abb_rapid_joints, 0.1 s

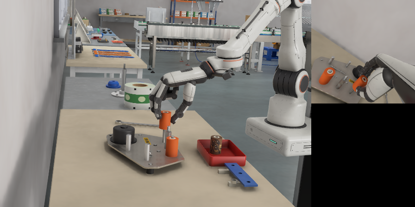R joints -25 8 119 -90 37 95, 660 151 971, 28 -8 -96, 93 -24 29, 30, tips 21 38 177, 33 89 178, 9 91 177, -15 60 79, -31 60 72. Torso joints 468. Base. Camera 1187 1467 1347, -34 -91 -23, -94 33 6
MoveAbsJ [-24.7,8.3,119.3,-89.7,36.8,94.7], vmax, fine, tool0;
g_MoveTo 30.4;
Set_thumb [21.2,38.4,176.8];
Set_index [33.1,89.1,177.5];
Set_middle [9.0,90.9,177.4];
Set_ring [-14.6,60.4,79.3];
Set_little [-31.4,59.5,72.3];
Set_torso [468.1];
Set_base [0.0,0.0,0.0];

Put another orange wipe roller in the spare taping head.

MoveAbsJ [-24.6,8.9,119.5,-90.9,36.6,96.3], vmax, fine, tool0;
g_MoveTo 15.4;
Set_thumb [21.5,50.5,174.3];
Set_index [32.5,85.1,176.4];
Set_middle [8.7,85.4,175.7];
Set_ring [-14.9,60.0,79.3];
Set_little [-30.8,59.4,72.3];
